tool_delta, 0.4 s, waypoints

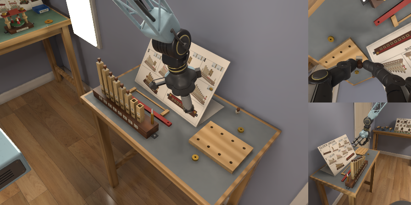R 116 612 646, 25 96 10, -11 -7 99, 11, tips 0 -18 176, 30 116 164, 0 16 178, -30 115 166. Camera 796, 0 68 73, 100 0 0

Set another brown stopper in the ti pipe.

R600557471516497556489t500503499i500500500m500497498r500505495
